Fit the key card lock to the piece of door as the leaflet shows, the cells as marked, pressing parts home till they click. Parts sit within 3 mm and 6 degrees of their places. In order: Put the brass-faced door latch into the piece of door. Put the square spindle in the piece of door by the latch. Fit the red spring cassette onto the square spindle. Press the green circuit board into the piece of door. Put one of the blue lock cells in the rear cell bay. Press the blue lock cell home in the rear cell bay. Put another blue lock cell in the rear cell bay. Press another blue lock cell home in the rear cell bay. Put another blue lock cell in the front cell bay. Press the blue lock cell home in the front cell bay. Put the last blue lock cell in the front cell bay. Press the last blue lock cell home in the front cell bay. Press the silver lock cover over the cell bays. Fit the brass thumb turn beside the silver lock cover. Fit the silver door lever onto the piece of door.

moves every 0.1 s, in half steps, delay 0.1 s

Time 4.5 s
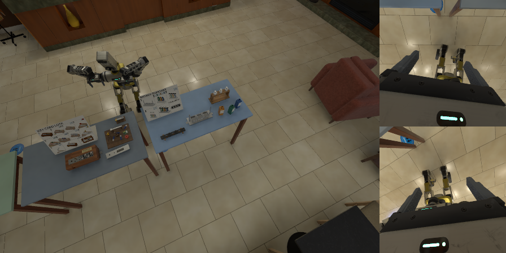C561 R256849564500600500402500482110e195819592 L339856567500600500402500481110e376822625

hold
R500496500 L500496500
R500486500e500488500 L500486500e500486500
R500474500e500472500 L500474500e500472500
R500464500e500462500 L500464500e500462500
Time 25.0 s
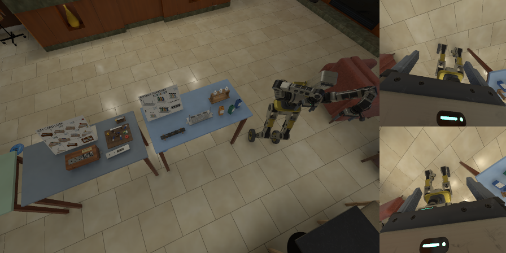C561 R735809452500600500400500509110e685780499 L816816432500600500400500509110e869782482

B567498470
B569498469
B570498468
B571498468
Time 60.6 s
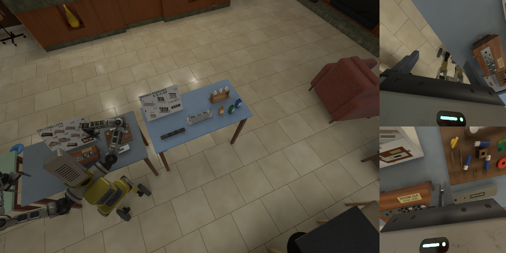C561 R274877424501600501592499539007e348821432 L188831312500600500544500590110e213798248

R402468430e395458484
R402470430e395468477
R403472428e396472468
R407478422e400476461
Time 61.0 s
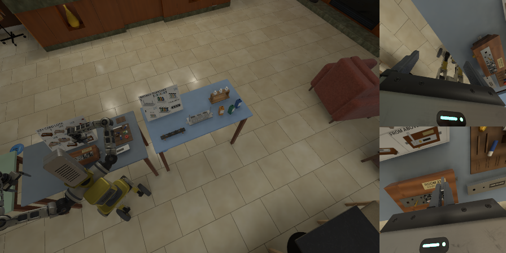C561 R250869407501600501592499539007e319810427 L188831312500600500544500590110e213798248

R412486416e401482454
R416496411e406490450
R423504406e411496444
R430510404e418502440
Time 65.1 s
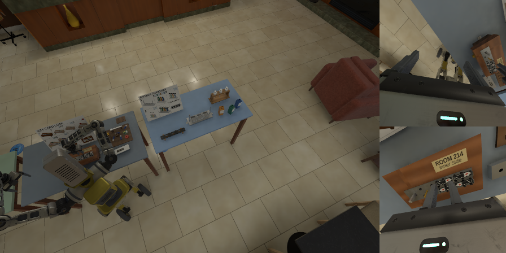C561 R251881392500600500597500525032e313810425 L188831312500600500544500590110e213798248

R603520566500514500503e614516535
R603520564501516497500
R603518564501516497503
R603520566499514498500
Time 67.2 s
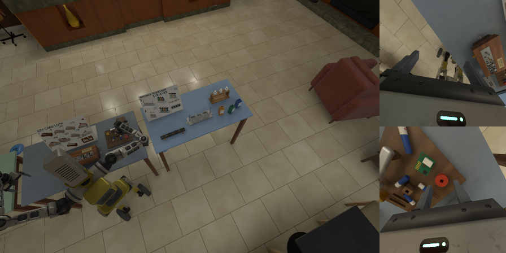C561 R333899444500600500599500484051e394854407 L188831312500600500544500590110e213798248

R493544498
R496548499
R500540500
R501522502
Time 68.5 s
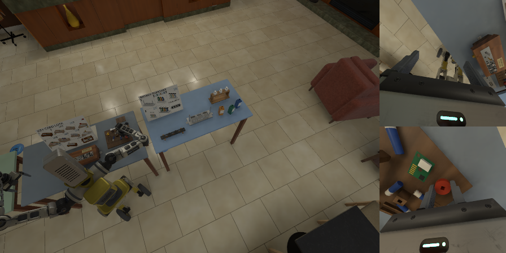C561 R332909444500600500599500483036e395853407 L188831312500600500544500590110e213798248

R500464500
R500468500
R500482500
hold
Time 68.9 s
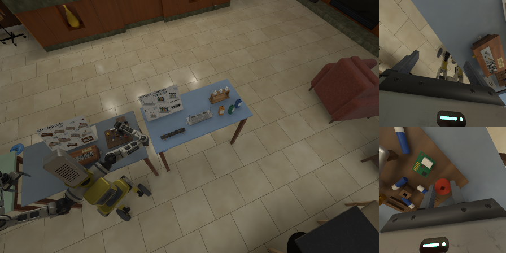C561 R332901444500600500599500483036e394852407 L188831312500600500544500590110e213798248

R500500500
hold
R497498497
R478490486500504500500e493504509
R457482473500506500500
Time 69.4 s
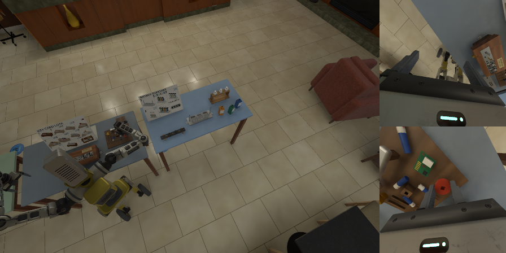C561 R332901443500600500598500482036e394853408 L188831312500600500544500590110e213798248

R433474460500508500500
R416468449500510500500
R410462442500510500500
R408462441498510501500
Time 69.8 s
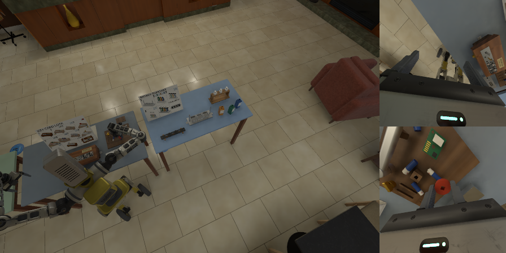C561 R319896435501600501597500477036e388847416 L188831312500600500544500590110e213798248

R407462439499512503500
R405464440501512502500
R405466440500510500500e401430543
R405466440498510501500e392428531
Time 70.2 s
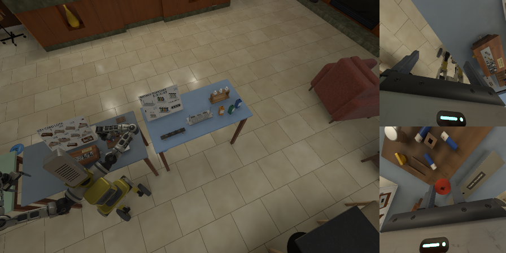C561 R299888422501600501595500469036e371834428 L188831312500600500544500590110e213798248

R404468442499512503500e390434519
R403472441499512503500e384442508
R402476439499512503500e383450498
R401478439499512503500e384458490
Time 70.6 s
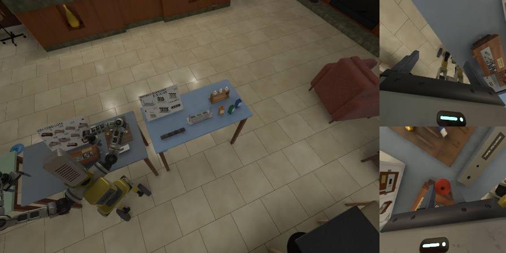C561 R276881407501600500592499460036e340817432 L188831312500600500544500590110e213798248

R401480439499512503500e385464479
R400484437499512503500
R400486437501512502500
R400488437501512502500
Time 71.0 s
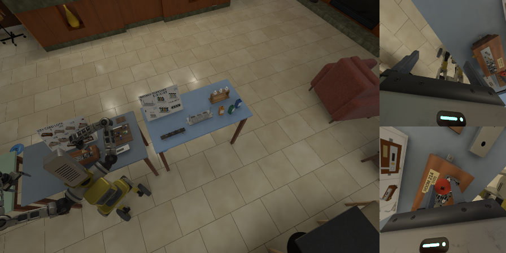C561 R258877395501600500588499453036e321811428 L188831312500600500544500590110e213798248

R400490437499510503500
R401490439499510503500e403494441
R403492441498512501500e409498434
R409496445501510502500
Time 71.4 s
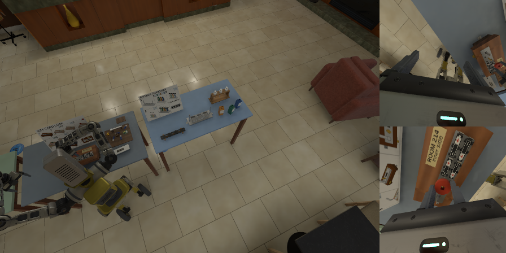C561 R234875380501600500583499444036e293809413 L188831312500600500544500590110e213798248

R436512463501506502500
R466524482499504503500
R486518496
R496506501
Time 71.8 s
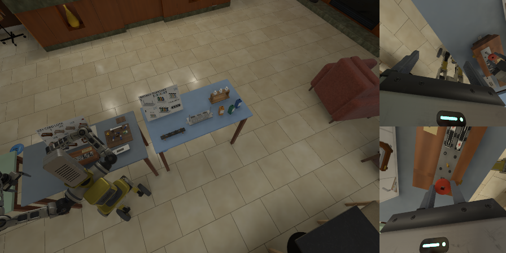C561 R223878373501600500580499441036e285812407 L188831312500600500544500590110e213798248

hold
hold
R500508500
R500516500500498500500
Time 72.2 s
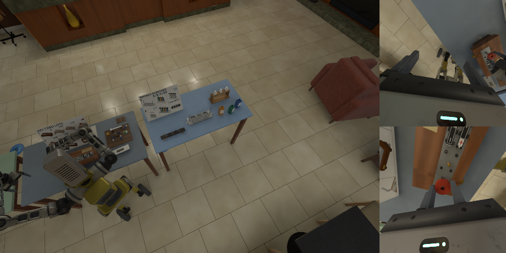C561 R222878373500600500580500441036e285812407 L188831312500600500544500590110e213798248

R500520500
R500518500
R500512500
hold
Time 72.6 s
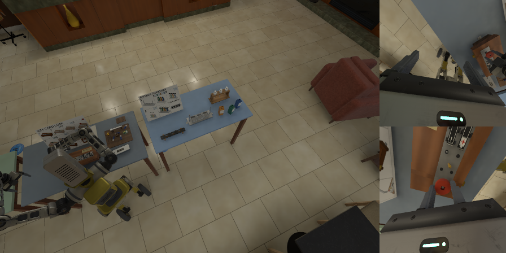C561 R222882373500600500581500441036e285814407 L188831312500600500544500590110e213798248

hold
hold
R500510500
R500522500
R502528499
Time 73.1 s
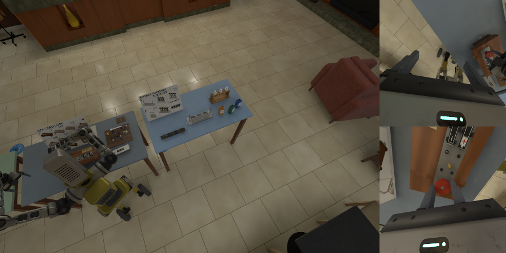C561 R222885373500600500581500441036e284816407 L188831312500600500544500590110e213798248

R502526499
R500522500
R498518501
hold
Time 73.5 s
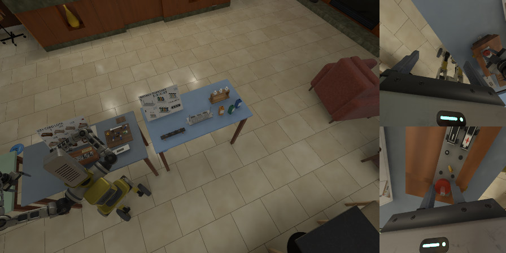C561 R222889373500600500581500441036e283818408 L188831312500600500544500590110e213798248

R500506500
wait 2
R500502500
R500500500500500500510
R500500500500500500509
hold
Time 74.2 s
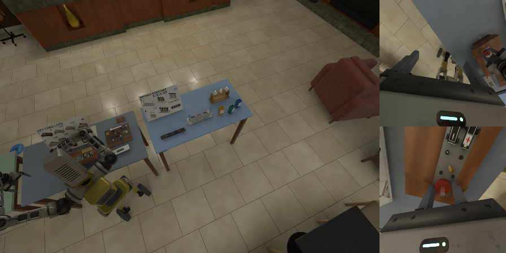C561 R222890373500600500581500441045e283818408 L188832312500600500544500590110e213798248

hold
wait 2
R501478502
R501452502
R500428500
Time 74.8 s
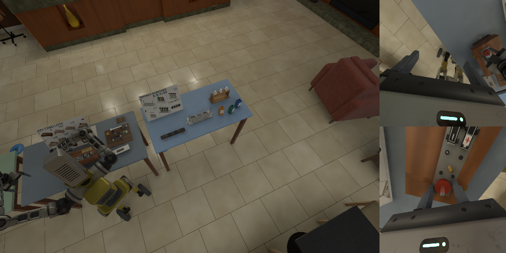C561 R222888373500600500581500441045e284817408 L188832312500600500544500590110e213798248

R499420498
R500432500e509464488
R500454500e505474490
R500478500
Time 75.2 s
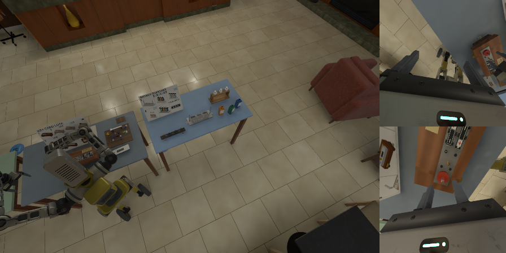C561 R222872373500600500581500441045e286810406 L188831312500600500544500590110e213798248

R500494500
hold
hold
B495500500
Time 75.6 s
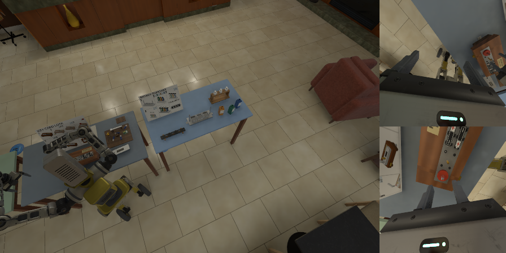C561 R222869373500600500581500441045e286809406 L188831312500600500544500590110e213798248

B483500500
B468500500
B456500500
B453500500
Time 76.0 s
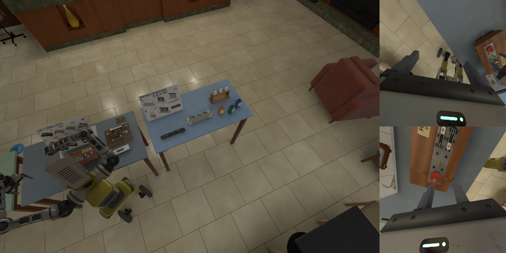C561 R230870367500600500581500441045e292809402 L195832306500600500544500590110e219798244

B459500500
B474500500
hold
hold
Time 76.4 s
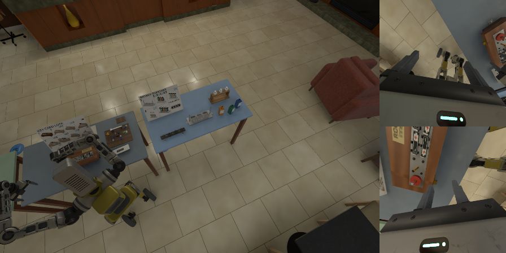C561 R242869357500600500581500441045e306809391 L208831296499600500544500590110e232798233

R514508523500502500500 B500500500
R537510540500504500500
R557514561500508500500
R565520577500510500497
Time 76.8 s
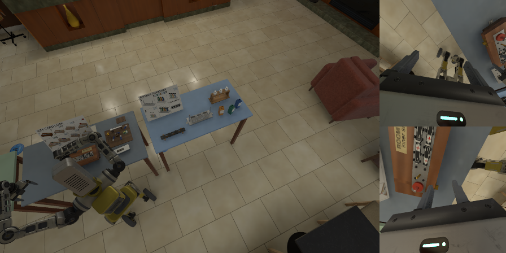C561 R247871363499600500580500440045e310809395 L208831296500600500544500590110e233798233

R570524586499510498500
R576522584499508498500e584508551
R576522584500510500500
R574522584500510500500
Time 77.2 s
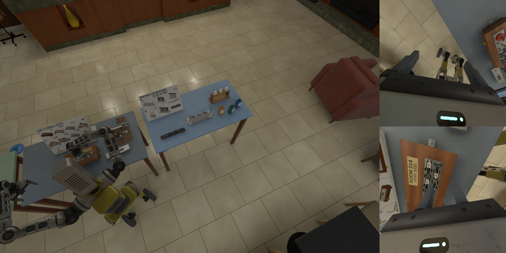C561 R265876384499600499574500433042e332811410 L207831297500600500544500590110e233798233

R573524587501510497500
R573522587501510497500
R574522584500510500497e588522520
R574522584500510500500e585520513
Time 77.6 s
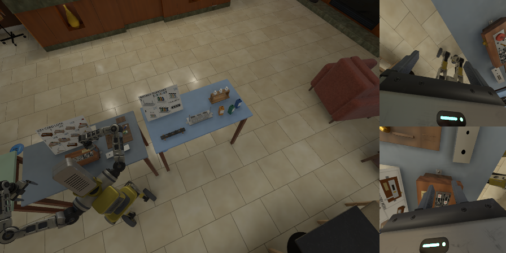C561 R280881403499600499569500428039e351817417 L207831297500600500544500590110e233798233

R574522584501510497500
R574522584501510497500
R573522587500510500500
R575524586500510500500
